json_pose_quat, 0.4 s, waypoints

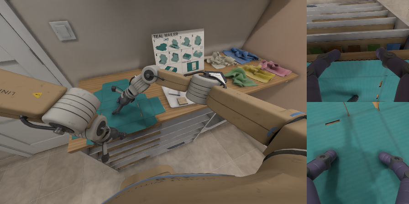R 511 81 17, 22 64 -73, 94 -33 0, 68, tips 0 -43 146, 0 41 146. L 315 105 9, 21 1 -98, -5 100 0, 56, tips 0 37 146, 0 -36 146. Base. Camera 96 -23 482, 63 -18 -75, -28 -96 0
{"right": {"position": [0.511, 0.081, 0.017], "rotation": [0.211, -0.758, -0.540, -0.298], "gripper": 0.068, "thumb": [0.000, -0.043, 0.146], "index": [0.000, 0.041, 0.146]}, "left": {"position": [0.315, 0.105, 0.009], "rotation": [0.104, -0.025, 0.994, 0.003], "gripper": 0.056, "thumb": [0.000, 0.037, 0.146], "index": [0.000, -0.036, 0.146]}, "base": [0.000, 0.000, 0.000]}

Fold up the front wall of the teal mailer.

{"right": {"position": [0.510, 0.081, 0.008], "rotation": [0.206, -0.758, -0.545, -0.292], "gripper": 0.074, "thumb": [0.000, -0.044, 0.147], "index": [0.000, 0.046, 0.148]}, "left": {"position": [0.337, 0.109, 0.039], "rotation": [0.105, -0.024, 0.994, 0.004], "thumb": [0.000, 0.036, 0.146], "index": [0.000, -0.036, 0.147]}, "base": [0.000, 0.001, -0.001]}
